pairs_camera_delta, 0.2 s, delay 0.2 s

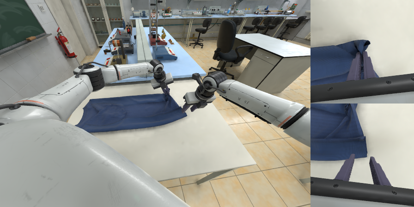R 189 37 600, -9 44 89, 98 -11 15, 45. L 86 -74 749, 32 44 84, 93 -30 -20, 7. Base. Head 32 46. Camera 1336, 0 -70 -72

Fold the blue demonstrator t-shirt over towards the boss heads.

R: position x=+40 y=+13 z=-13 rotation rx=-0.3 ry=+3.2 rz=+3.3 | L: position x=+53 y=+8 z=-8 rotation rx=-0.1 ry=+2.9 rz=+3.0 grip=+1 | base forward=+0 left=+0 turn_left=+3.9
